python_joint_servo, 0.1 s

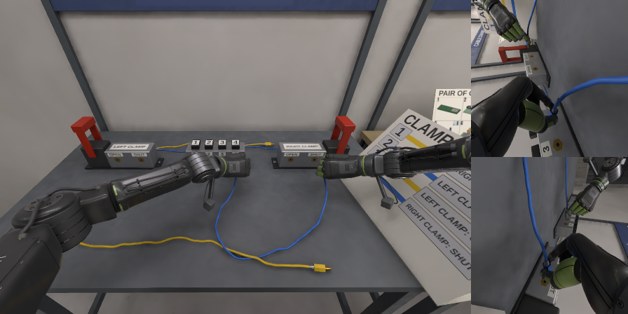R joints -66 147 9 71 59 43 -10, 643 -303 61, 77 6 -63, -9 100 -2, 2, tips 17 36 124, 16 61 126, 7 45 62, -10 43 56, -22 42 51. L joints 72 22 -84 78 48 -30 -34, 657 -6 54, 77 4 -64, -6 100 0, 4, tips 13 -32 125, 16 -57 127, 7 -45 63, -10 -43 56, -22 -42 51. Torso joints 369. Base. Head 0 37. Camera 111 -2 531, 79 0 -61, 0 -100 0
right.servo_j([-1.154, 2.563, 0.158, 1.240, 1.032, 0.757, -0.171])
right.gripper.move(0.002)
right.move_thumb(0.017, 0.036, 0.124)
right.move_index(0.016, 0.061, 0.126)
right.move_middle(0.007, 0.045, 0.062)
right.move_ring(-0.010, 0.043, 0.056)
right.move_little(-0.022, 0.042, 0.051)
left.servo_j([1.260, 0.388, -1.459, 1.365, 0.844, -0.523, -0.585])
left.gripper.move(0.004)
left.move_thumb(0.013, -0.032, 0.125)
left.move_index(0.016, -0.057, 0.127)
left.move_middle(0.007, -0.045, 0.063)
left.move_ring(-0.010, -0.043, 0.056)
left.move_little(-0.022, -0.042, 0.051)
torso.move(0.369)
base.move(0.000, 0.000, 0.000)
head.move(-0.001, 0.651)

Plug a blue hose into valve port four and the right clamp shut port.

right.servo_j([-1.151, 2.562, 0.157, 1.244, 1.031, 0.756, -0.172])
right.gripper.move(0.000)
right.move_thumb(0.018, 0.050, 0.119)
right.move_index(0.018, 0.046, 0.121)
left.servo_j([1.259, 0.388, -1.458, 1.366, 0.843, -0.524, -0.584])
left.gripper.move(0.000)
left.move_thumb(0.016, -0.051, 0.119)
left.move_index(0.019, -0.039, 0.120)
left.move_middle(0.007, -0.044, 0.063)
left.move_little(-0.021, -0.041, 0.051)
